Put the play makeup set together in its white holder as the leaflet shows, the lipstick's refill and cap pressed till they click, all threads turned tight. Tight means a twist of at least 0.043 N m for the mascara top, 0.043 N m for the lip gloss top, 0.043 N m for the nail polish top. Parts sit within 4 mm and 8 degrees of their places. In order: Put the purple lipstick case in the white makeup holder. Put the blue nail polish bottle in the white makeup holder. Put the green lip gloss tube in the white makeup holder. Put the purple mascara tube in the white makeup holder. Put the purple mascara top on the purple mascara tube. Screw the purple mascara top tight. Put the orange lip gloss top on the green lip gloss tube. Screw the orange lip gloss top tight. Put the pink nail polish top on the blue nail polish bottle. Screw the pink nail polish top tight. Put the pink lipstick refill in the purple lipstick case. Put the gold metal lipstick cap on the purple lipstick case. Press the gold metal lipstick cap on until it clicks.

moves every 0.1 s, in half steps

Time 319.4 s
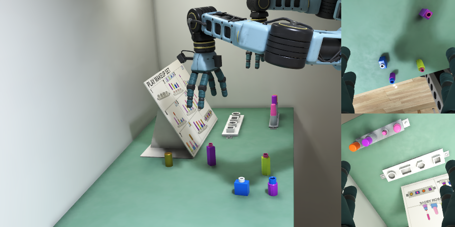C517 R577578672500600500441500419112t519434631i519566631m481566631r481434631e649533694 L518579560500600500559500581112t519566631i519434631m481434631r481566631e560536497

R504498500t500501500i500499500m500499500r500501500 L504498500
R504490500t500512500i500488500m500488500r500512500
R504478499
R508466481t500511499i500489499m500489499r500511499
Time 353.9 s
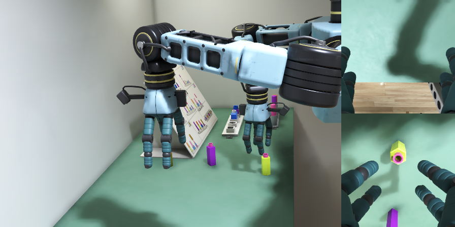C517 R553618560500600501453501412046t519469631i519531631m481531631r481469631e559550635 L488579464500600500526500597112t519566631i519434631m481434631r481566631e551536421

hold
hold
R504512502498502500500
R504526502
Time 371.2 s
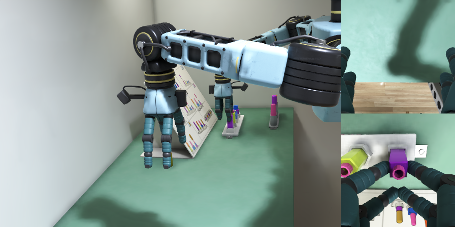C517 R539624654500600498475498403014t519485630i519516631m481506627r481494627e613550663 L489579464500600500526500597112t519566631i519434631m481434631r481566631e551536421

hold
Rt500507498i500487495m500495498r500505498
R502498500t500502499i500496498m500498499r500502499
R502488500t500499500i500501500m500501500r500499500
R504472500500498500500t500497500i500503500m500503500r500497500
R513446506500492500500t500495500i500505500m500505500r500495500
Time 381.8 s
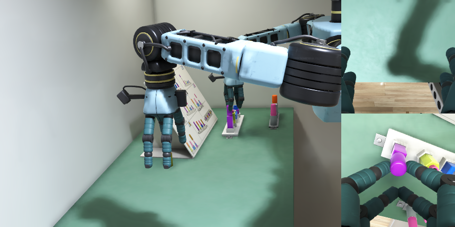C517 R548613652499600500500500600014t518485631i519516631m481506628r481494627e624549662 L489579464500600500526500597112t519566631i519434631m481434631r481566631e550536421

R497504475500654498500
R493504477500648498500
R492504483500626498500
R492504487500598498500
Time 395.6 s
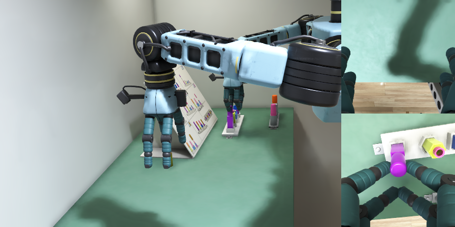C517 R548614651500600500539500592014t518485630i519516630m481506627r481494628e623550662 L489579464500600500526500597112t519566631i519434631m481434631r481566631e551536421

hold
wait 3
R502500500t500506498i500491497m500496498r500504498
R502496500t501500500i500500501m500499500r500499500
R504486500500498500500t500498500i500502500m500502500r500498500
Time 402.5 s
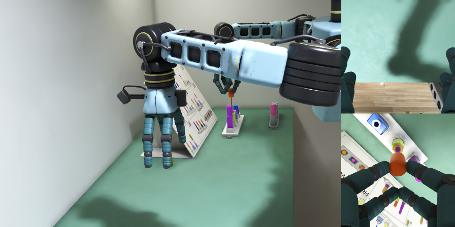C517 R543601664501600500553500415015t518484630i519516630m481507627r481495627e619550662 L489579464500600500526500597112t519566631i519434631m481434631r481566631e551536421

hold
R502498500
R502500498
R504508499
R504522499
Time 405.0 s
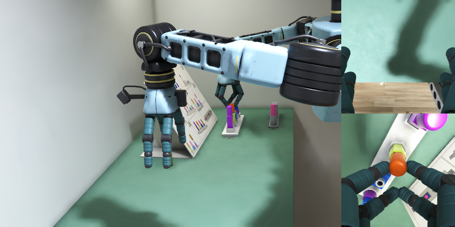C517 R546616671499600500402499480015t518484630i519516630m481507627r481495627e622551662 L489579464500600500526500597112t519566631i519434631m481434631r481566631e551535421

R525504497500642500500
R523504495500642500500
R521504491500642500500
R520502488500642500500
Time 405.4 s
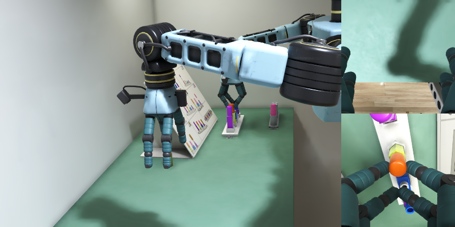C517 R549616671499600500416499554015t518484630i519516630m481507627r481495627e625549662 L489579464500600500526500597112t519566631i519434631m481434631r481566631e551535421

R516502484500642500500
R512504481500642500500
R509504479500642500500
R507504479500642500500
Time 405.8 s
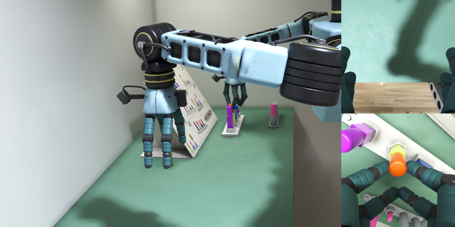C517 R551616668499600501477499597015t518484630i519516630m481507627r481495627e627547661 L489579464500600500526500597112t519566631i519434631m481434631r481566631e550535421

R503504478498642500500
R498504480498638500500
R496502483498618498500
R496502487500594498500
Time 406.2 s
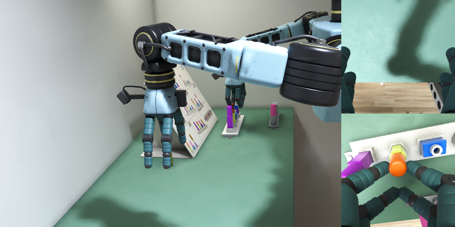C517 R551616665499600500548500588015t518484630i519516630m481507627r481495627e627547661 L489579464500600500526500597112t519566631i519434631m481434631r481566631e550535421

R497502492500560498500
hold
hold
hold
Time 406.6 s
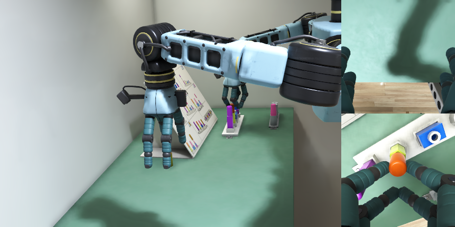C517 R550616664500600501569500572015t518484630i519516630m481507627r481495627e626548662 L489579464500600500526500597112t519566631i519434631m481434631r481566631e551535421

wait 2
Rt500508498i500487495m500495498r500505498
R502500502500496500500t500503499i500496498m500498499r500502499
R505500505500472500500t500499500i500501500m500501500r500499500
R507500509500442500500t500497500i500503500m500503500r500497500
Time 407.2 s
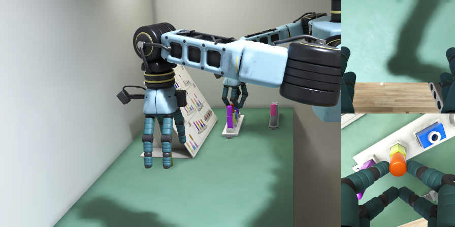C517 R550616664500600501567500575017t518483630i519517630m481507627r481494627e626548662 L489579464500600500526500597112t519566631i519434631m481434631r481566631e551535421

R510500513500406500500t500495500i500504500m500505500r500495500
R510500519500378500500t500493500i500506500m500510502r500489502
R506498521500362500500t500496501i500504501m500511503r500488503
R501498522500354500500m500510503r500489503
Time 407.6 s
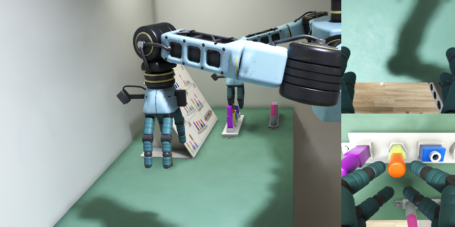C517 R552616667500600501515499599029t518477631i519522631m481516629r481485629e627547661 L489578464500600500526500597112t519566631i519434631m481434631r481566631e551536421

R497498522500350500500
R493500521500348500500m500504501r500496501
R490500519500348500500
R484500516500348500500
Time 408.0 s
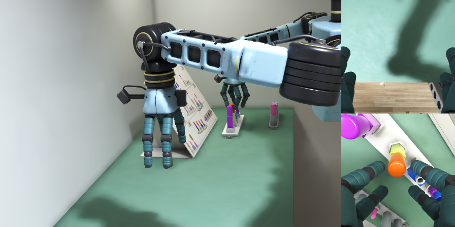C517 R551616670499600500437499578030t518477631i519523631m481522631r481478631e626548662 L489578464500600500526500597112t519566631i519434631m481434631r481566631e551536421

R482500512500348500500
R479500507500348500500
R480500502500348500500
R478498497500348500500r500499500
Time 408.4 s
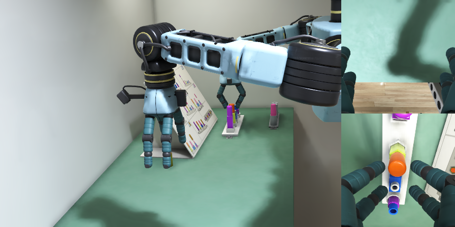C517 R547616672500600500400500506030t518477631i519523631m481522631r481478631e623551662 L489578464500600500526500597112t519566631i519434631m481434631r481566631e551536421

R479498493500350500500
R479500487500350502500
R484500484502350502500
R486498480502348502500
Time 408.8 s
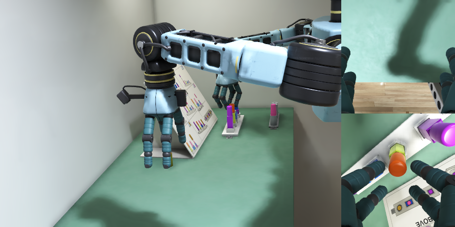C517 R544616670500600499428499431030t518477631i519523631m481522631r481477631e620554662 L488579464500600500526500597112t519566631i519434631m481434631r481566631e551536421

R491498477502348500500
R495498475500352500500
R498500480500372500500
R502500484500398500500
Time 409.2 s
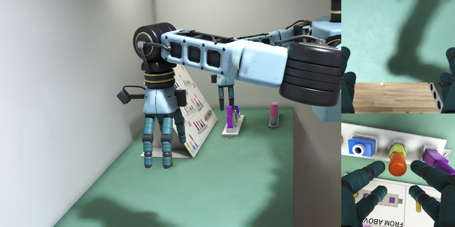C517 R542616667500600500499500400030t518477631i519523631m481522631r481477631e619555662 L489579464500600500526500597112t519566631i519434631m481434631r481566631e551536421

R503500490500434500500
hold
hold
R502498498
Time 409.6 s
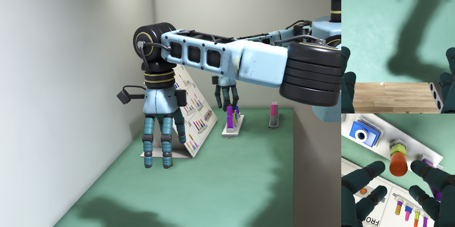C517 R542616666500600500528500404030t518477631i519523631m481522631r481477631e619555662 L489579464500600500526500597112t519566631i519434631m481434631r481566631e551536421

hold
hold
R502498498t500512500i500488500m500489500r500511500
R502496498502500500500r500512500
Rt500502499i500496499m500497500r500503500
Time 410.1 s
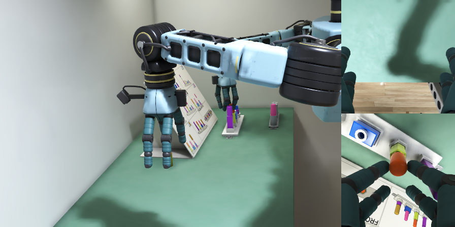C517 R542616666500600500528500404019t518483632i519518632m481518631r481482631e619555662 L489579464500600500526500597112t519566631i519434631m481434631r481566631e551536421

Rt500505497i500490496m500494497r500507497
Rt500509495i500483492m500489494r500511494
Rt500512495i500482492m500485493r500515493
R502500500m500489496
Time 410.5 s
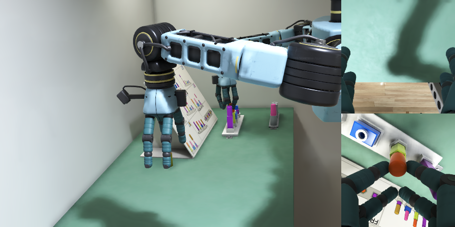C517 R542616666500600500528500404015t518484630i519516631m481507627r481494627e619555662 L489579464500600500526500597112t519566631i519434631m481434631r481566631e551536421

R502502500500502502500t500512496i500482493r500507498
R502502502500516502500
R501502504500534500500
R501500508500562500500
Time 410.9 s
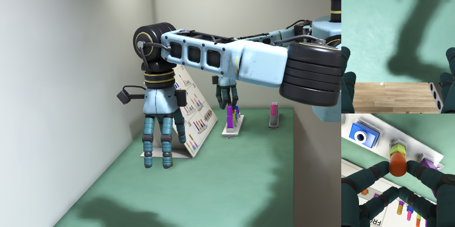C517 R543616666499600500521500402015t518484630i519516631m481506627r481494628e619555662 L489579464500600500526500597112t519566631i519434631m481434631r481566631e551536421

R500500514500586500500e496496501
R504500517500612500500
R508498519500628500500
R512498520500638500500
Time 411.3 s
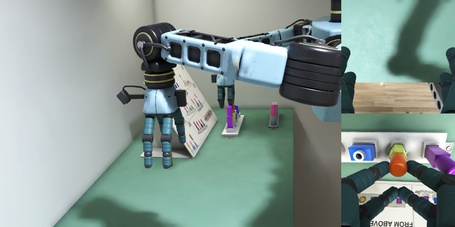C517 R543617668500600500468500405015t518484630i519516631m481506627r481494628e619554662 L488579464500600500526500597112t519566631i519434631m481434631r481566631e551536421

R514498518500642502500
R518500516500644502500
R521500513500644500500
R523500507500644500500
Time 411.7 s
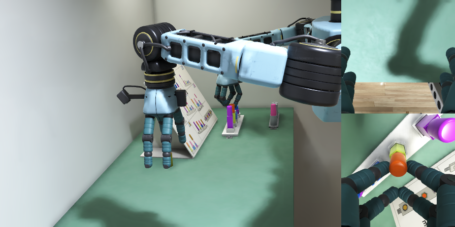C517 R545617671499600500410500456015t518485630i519516631m481506627r481494628e621552662 L489578464500600500526500597112t519566631i519434631m481434631r481566631e551536421

R524498503500644500500
R524498499500644500500
R525500495500644500500
R523500491500644500500
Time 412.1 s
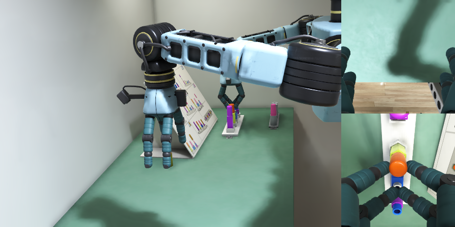C517 R549617671500600500405500532015t518485630i519516631m481506627r481494628e624550662 L489579464500600500526500597112t519566631i519434631m481434631r481566631e551536421

R520500486500644502500
R516498482500644502500
R515498480498644500500
R509500479498644500500
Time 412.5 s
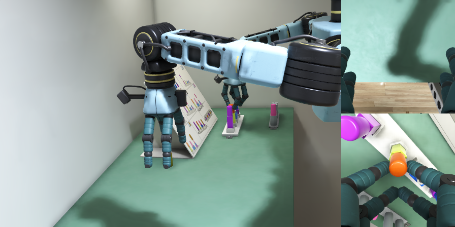C517 R551617669499600501456499590015t518485630i519516631m481506627r481494628e627547662 L489579464500600500526500597112t519566631i519434631m481434631r481566631e551536421

R505500476498644500500
R501500476500644500500
R499498478500640500500
R496500481500620500500
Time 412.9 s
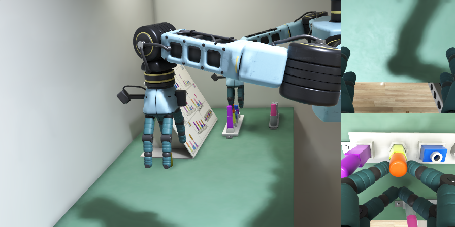C517 R551617665500600500532500595015t518485630i519516631m481506627r481494628e627547661 L489579464500600500526500597112t519566631i519434631m481434631r481566631e551535421

R494500485500594500500
R495498491500560500500
R499498496
Ri500481492
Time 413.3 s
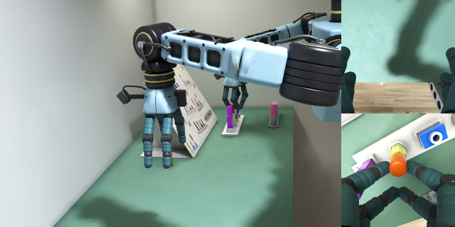C517 R550617664500600500568500573015t518485630i519516631m481506627r481494628e626548662 L489579464500600500526500597112t519566631i519434631m481434631r481566631e551536421

hold
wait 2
Rt500508497i500485494m500495497r500505497
R502496500500496502500t500503499i500495498m500498499r500502499
R504496502500472502500t500499500i500501500m500501500r500499500
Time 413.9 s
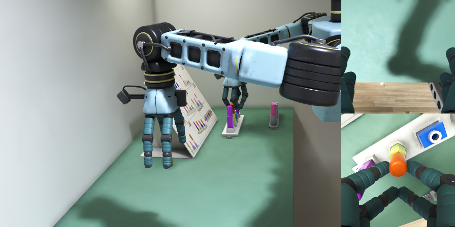C517 R551617664500600500569500573016t518484631i519516631m481507627r481494628e626548662 L489579464500600500526500597112t519566631i519434631m481434631r481566631e551536421

R507496507500442500500t500497500i500503500m500503500r500497500
R508498513500406500500t500495500i500505500m500505500r500495500
R508500517500378500500t500493500i500506500m500511502r500488502
R506500521500362500500t500496501i500504500m500512503r500488503
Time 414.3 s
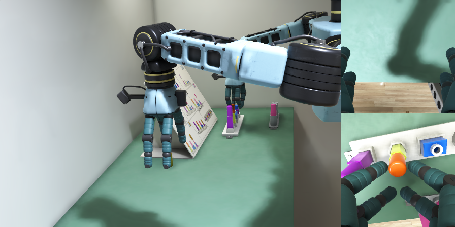C517 R551616665500600500533500594026t518479631i519521631m481512628r481488628e627547661 L489579464500600500526500597112t519566631i519434631m481434631r481566631e551536421

R503500523500354500500m500510503r500490503
R497498522500350500500m500506502r500494502
R493498521500348500500m500504501r500496501
R488498519500348500500
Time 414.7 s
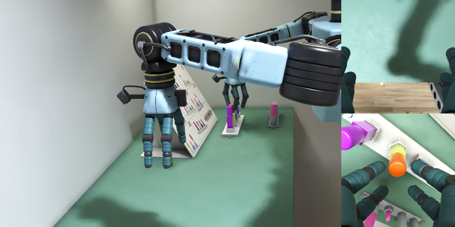C517 R551616669500600500455500589030t518477632i519523631m481521631r481479631e626548662 L489579464500600500526500597112t519566631i519434631m481434631r481566631e551536421

R484500516502348500500
R482500512502348500500
R479500507500348502500
R480498502500348500500
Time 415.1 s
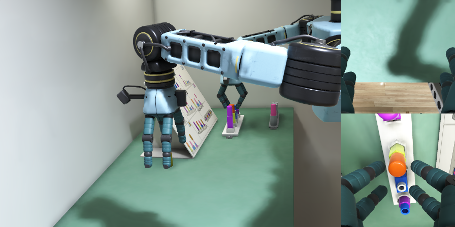C517 R548616671500600500404500527030t518477632i519523631m481523631r481477631e624550662 L489579464500600500526500597112t519566631i519434631m481434631r481566631e551536421

R478498497500350500500
R479498491500350500500e479512504
R481500488500348500500
R484498484502348500500
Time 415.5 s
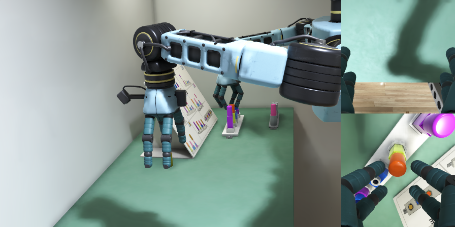C517 R545616671500600500415500447030t518477632i519523631m481523631r481477631e621553662 L489579464500600500526500597112t519566631i519434631m481434631r481566631e551536421

R486498480502348500500
R491498479500348500500
R495498477500352500500
R498500480500372500500
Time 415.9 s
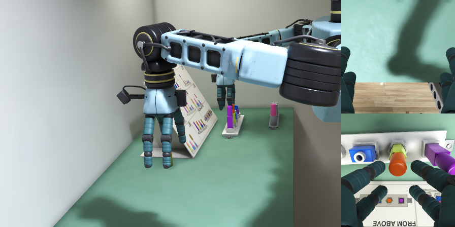C517 R542616668500600500482500402030t518477632i519523631m481523631r481477631e619554662 L489579464500600500526500597112t519566631i519434631m481434631r481566631e551536421

R502500482500398500500
R503500488500436500500
R503498494500466500500
hold
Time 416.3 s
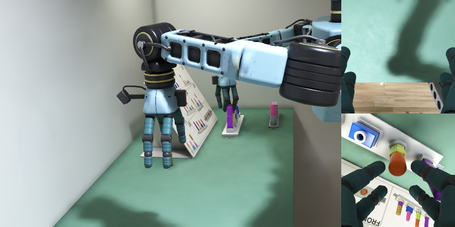C517 R543616665500600500526500403030t518477632i519523631m481523631r481477631e619554662 L489579464500600500526500597112t519566631i519434631m481434631r481566631e551536421

hold
hold
hold
R502500500t501507500i500493500m500494500r500506500
R502502500t501504499i500497499m500498499r500502499
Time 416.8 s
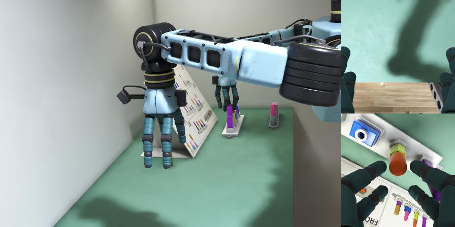C517 R542616666500600500528500404024t519480632i519520631m481520631r481480631e619554662 L489579464500600500526500597112t519566631i519434631m481434631r481566631e551536421

Rt500507498i500491498m500492498r500509498
R502500500t500506500i500495500m500495500r500505500
Rt500504501m500497501
Rt500498500i500502500m500498501r500503501
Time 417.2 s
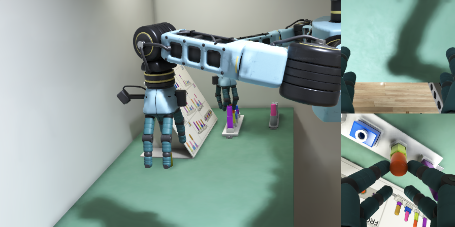C517 R543616666500600500528500404018t519484632i519518632m481516631r481485631e619554662 L489579464500600500526500597112t519566631i519434631m481434631r481566631e551536421

Rm500496500r500504500
R502502500500504502500t500503499i500497499m500499500r500501500
R502502502500516502500t500509498i500490497m500493497r500506497
R501500504500534500500t500513496i500483494m500488494r500512494
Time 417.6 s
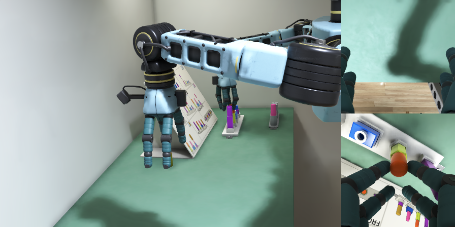C517 R542617666499600500524500403016t519485631i519518631m481511630r481489630e619554662 L489579464500600500526500597112t519566631i519434631m481434631r481566631e551536421

R501500508500562500500t500513495i500480492m500485493r500515493
R500500514500590500500
R504500519500616500500r500508496
R508500519500632500500
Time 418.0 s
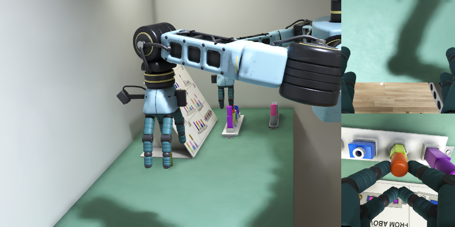C517 R543617668500600500475500403015t519486631i519517631m481506627r481494627e619554662 L488579464500600500526500597112t519566631i519434631m481434631r481566631e551536421

R512500520500642500500
R516500518500646502500
R518500514500648502500
R521500511500648500500
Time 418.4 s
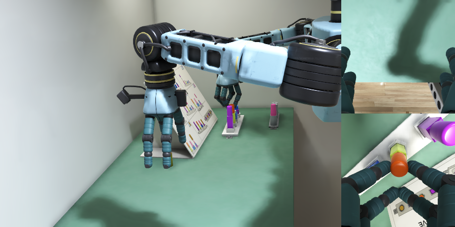C517 R545617671499600500413500450015t519486631i519517631m481506627r481494627e621553662 L489579464500600500526500597112t519566631i519434631m481434631r481566631e551536421

R523500507498648500500
R524500503498648500500
R524500499500648500500
R525500493500648500500
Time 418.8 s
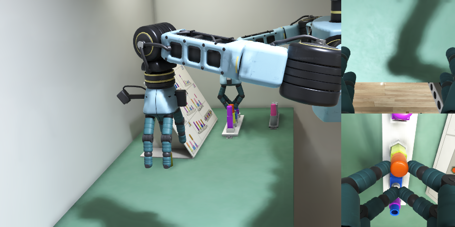C517 R548617671500600500404500528015t519486631i519517631m481506627r481494627e623551662 L489579464500600500526500597112t519566631i519434631m481434631r481566631e551536421

R522500489500648500500
R520500484500648500500
R516500482500648500500
R513500479500644500500
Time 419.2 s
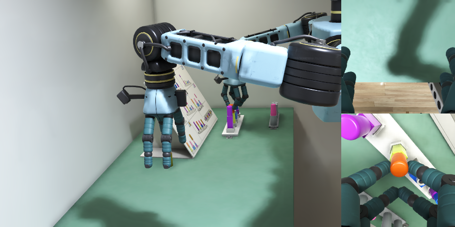C517 R551617669500600500454500589015t519486631i519517631m481506627r481494627e626548662 L489579464500600500526500597112t519566631i519434631m481434631r481566631e551536421

R508500481500624500500
R504500484500598500500
R503500490500562500500
hold
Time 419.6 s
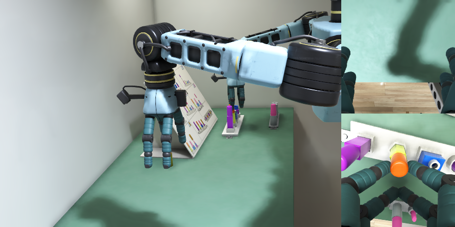C517 R552617667500600500504500600015t519486631i519517631m481506627r481494627e627547661 L489579464500600500526500597112t519566631i519434631m481434631r481566631e551536421

hold
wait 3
R502498500t500509497i500485495m500494498r500506498
R502496500500496500500t500503499i500495498m500498499r500502499
R502496502500480500500t500499500i500501500m500501500r500499500
